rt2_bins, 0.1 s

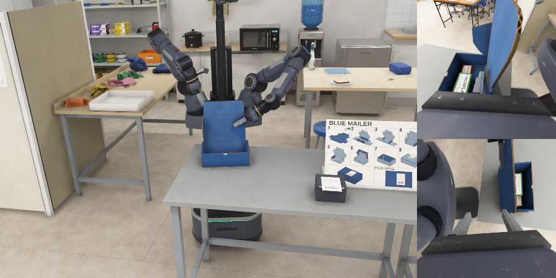R 351 -108 280, 0 38 -92, 100 0 0, 70. L 427 61 172, 3 -86 -51, -100 -1 -4, 10. Base. Camera 2368 -20 912, -92 -3 -39, -1 100 -5

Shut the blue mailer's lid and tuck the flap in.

0 129 141 129 115 128 128 92 128 128 128 128 128 128 255 128 128 128
